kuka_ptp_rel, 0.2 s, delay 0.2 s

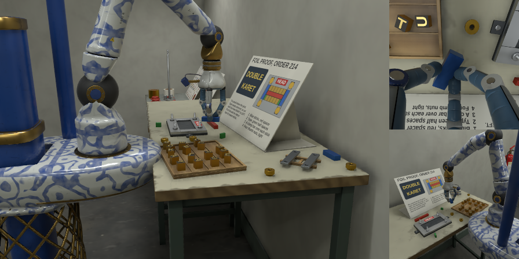R joints 0 12 23 120 -6 50 -42, 403 128 94, -1 -1 -100, 37 93 -1, 13, tips 0 -27 146, 8 4 147, -6 4 147. Torso joints 507. Base. Camera 195 -1003 359, 13 96 -26, 99 -14 -2

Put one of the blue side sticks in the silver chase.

PTP_REL {A1 -5.32, A2 1.43, A3 2.90, A4 -1.37, A5 -2.25, A6 0.78, A7 2.25}
GRIP(0.0)
